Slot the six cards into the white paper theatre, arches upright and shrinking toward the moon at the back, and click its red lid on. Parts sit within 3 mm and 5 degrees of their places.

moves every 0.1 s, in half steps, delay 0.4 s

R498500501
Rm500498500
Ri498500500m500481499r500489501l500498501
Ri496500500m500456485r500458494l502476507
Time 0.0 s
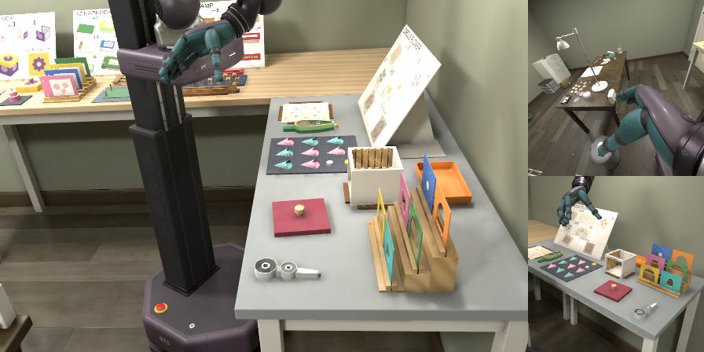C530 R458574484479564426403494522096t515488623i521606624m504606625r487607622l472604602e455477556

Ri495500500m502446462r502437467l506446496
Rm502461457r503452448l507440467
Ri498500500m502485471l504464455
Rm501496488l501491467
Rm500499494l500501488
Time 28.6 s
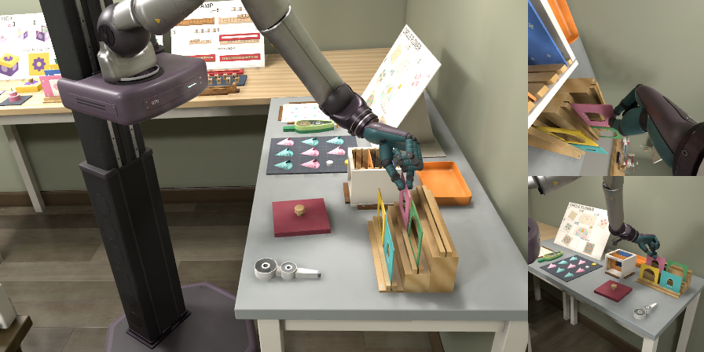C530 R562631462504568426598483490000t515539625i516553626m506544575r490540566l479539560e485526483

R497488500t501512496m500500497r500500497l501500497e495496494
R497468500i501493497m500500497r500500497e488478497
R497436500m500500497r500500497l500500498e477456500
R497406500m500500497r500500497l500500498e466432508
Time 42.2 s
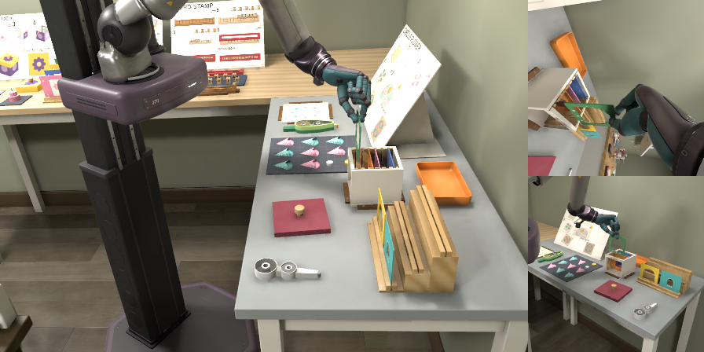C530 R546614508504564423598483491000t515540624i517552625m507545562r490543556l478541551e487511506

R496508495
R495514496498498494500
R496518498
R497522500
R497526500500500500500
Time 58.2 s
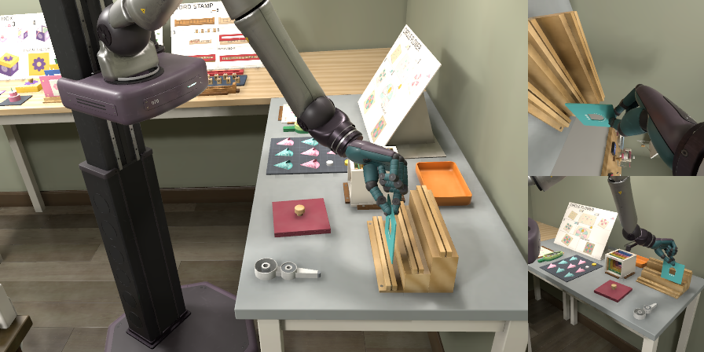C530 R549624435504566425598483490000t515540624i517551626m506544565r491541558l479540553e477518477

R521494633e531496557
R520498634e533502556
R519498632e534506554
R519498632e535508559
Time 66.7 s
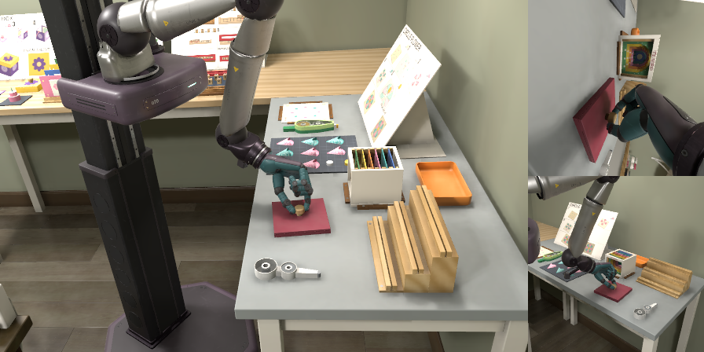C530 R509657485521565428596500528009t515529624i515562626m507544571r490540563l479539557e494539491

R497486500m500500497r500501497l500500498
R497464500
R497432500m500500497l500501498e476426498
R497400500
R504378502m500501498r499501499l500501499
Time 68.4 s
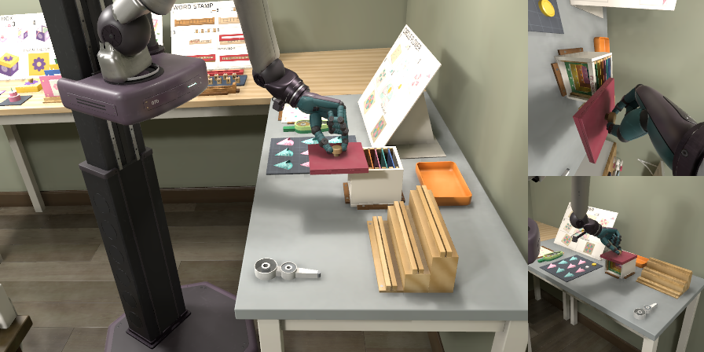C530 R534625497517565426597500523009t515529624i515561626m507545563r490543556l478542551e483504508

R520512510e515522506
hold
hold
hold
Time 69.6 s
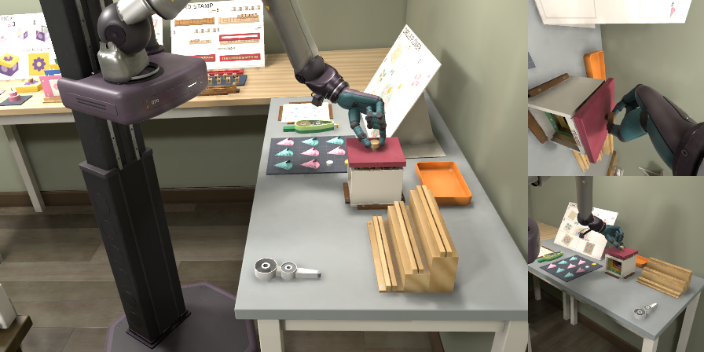C530 R556630508515566426598499519009t515529624i515562626m507545563r490543556l478542551e491513516

R497512500
hold
hold
hold
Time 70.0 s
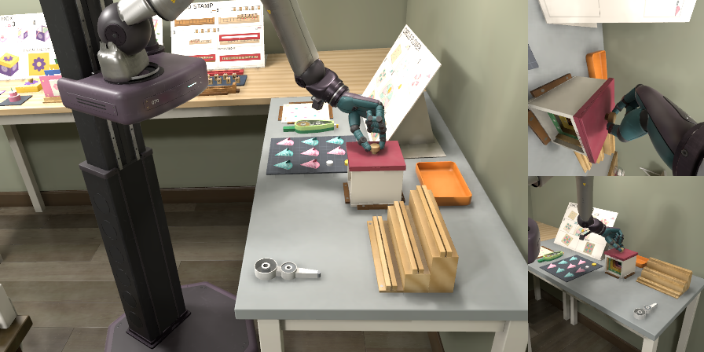C530 R556632507515566426598499519009t515529624i515562626m507545563r490543556l478542551e492515516

hold
hold
R497508500
R497518500
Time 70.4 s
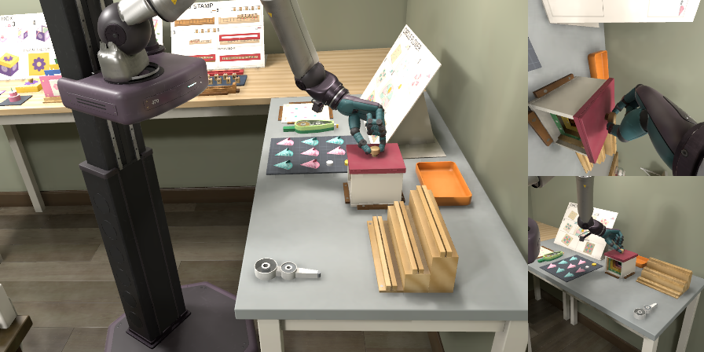C530 R556634507515566426598499519009t515529624i515562626m507545563r490543556l478542551e493517516

R497524500
R497528500
R497526500
R496524501t505509498
R494524499t504510498i502491497
hold
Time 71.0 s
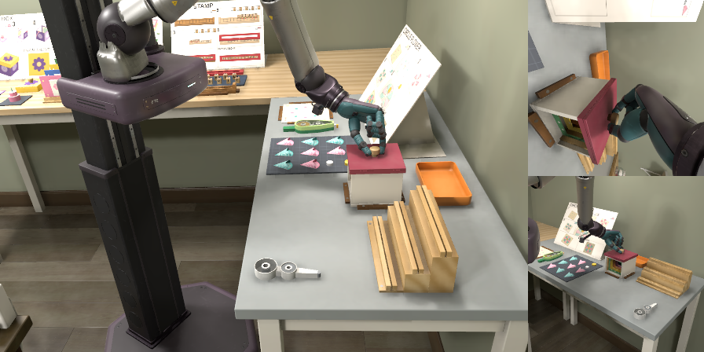C530 R556636507515565426598499519010t512529624i515562626m507545563r490543556l478542551e494518516

hold
R493524500504498505500
hold
hold
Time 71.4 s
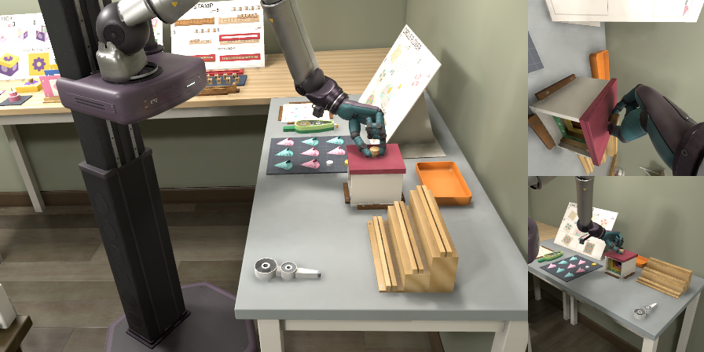C530 R556636507516564425598497519010t512527624i515561625m507545563r490543556l478542551e495520516

hold
R493510500
R494500499
R496492501
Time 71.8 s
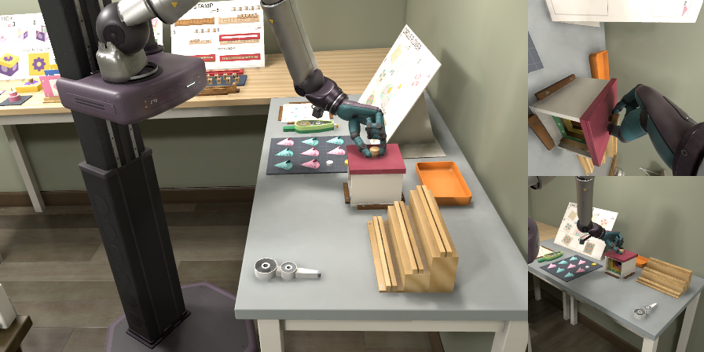C530 R556636507517564426598496520010t512527624i515561625m507545563r490543556l478542551e495520516

R496488501
hold
hold
Rt500510498
hold
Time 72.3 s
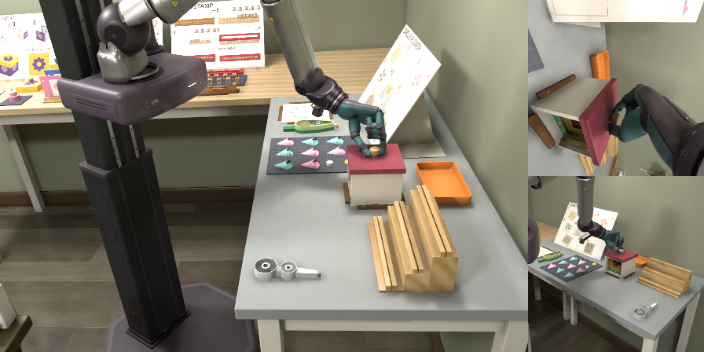C530 R556636507516565426598498520010t513528624i516561625m507545563r490543556l478542551e494519516

hold
R497500500t500505499i500495499
R497502500t500499500i500499500
Rt500498500i500502500
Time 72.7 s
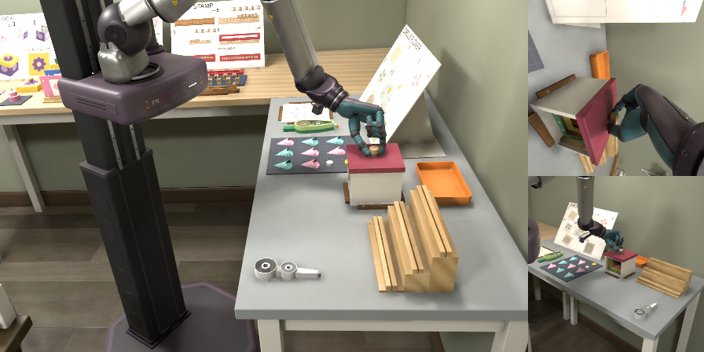C530 R556635507516566427598499520010t515528625i516562626m507545563r490543556l478542551e493518516

Rt500496500i500504500
Rt501491499i500511499m500500502r500499502l500499501
R497496500t501493500m500499506r500496503l500500503
R497480500t500497500i499506500r500499505l500499504
R491458502m499500506r500499503
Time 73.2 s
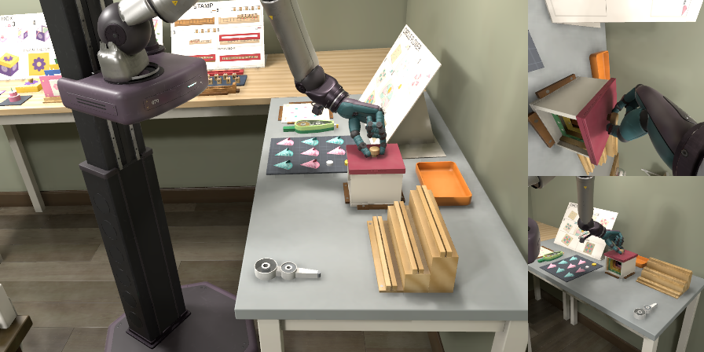C530 R556635507516566426598499520013t514526625i516563626m507545563r490543556l478542551e493518516

R471436512t500501500m499500506r500500506l501498505e467446500
R444424523l501498503
R417430536r500500504l501499503
R399442543
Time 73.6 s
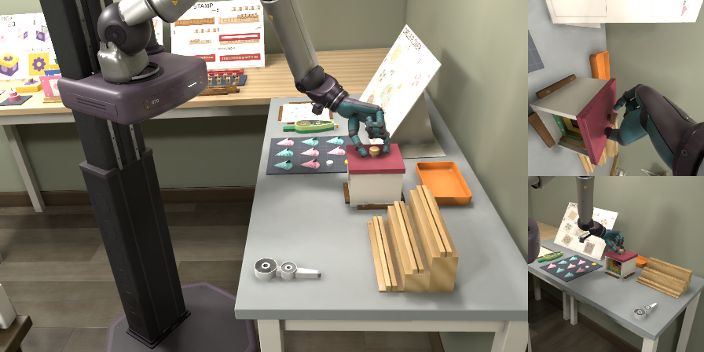C530 R556634507516566426598499520024t515519625i515573625m507544568r490541560l478541555e492516516

R391452549m500500501
R394458546
R411466538
R431474528
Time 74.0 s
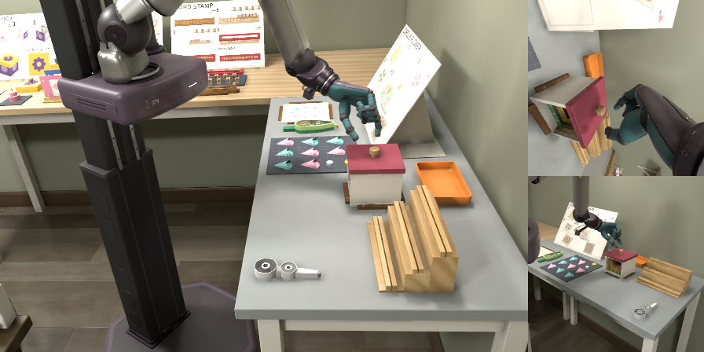C530 R549624511516566427598498520024t515520625i515574626m506544573r490540565l479539558e486507517

R459484516
R480492507
hold
hold
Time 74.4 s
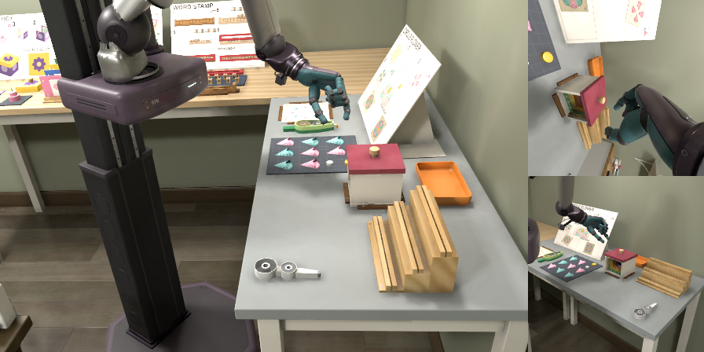C530 R532616519516566427598498520024t515520625i515574626m506543574r490540566l479539559e479498521

hold
hold
hold
hold
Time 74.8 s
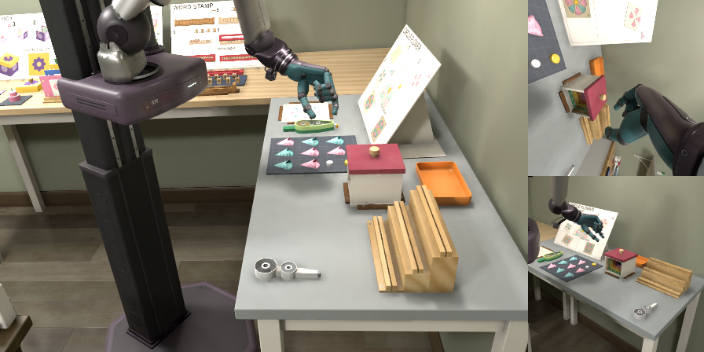C530 R527614521516566427598499520024t515520625i515574626m506543574r490540566l479539559e477496523

hold
hold
hold
hold
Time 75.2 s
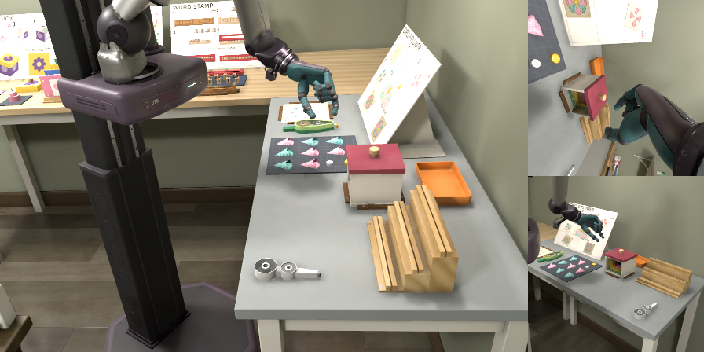C530 R527614521516566426598499520024t515520625i515574626m506543574r490540566l479539559e477496523

hold
hold
hold
hold
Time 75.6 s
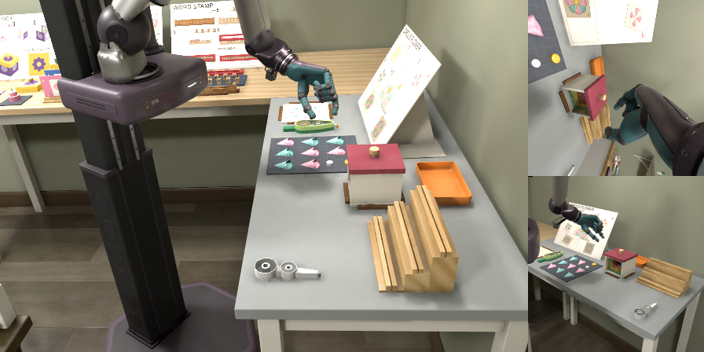C530 R527614521516566426598499520024t515520625i515574626m506543574r490540566l479539559e477496523

done
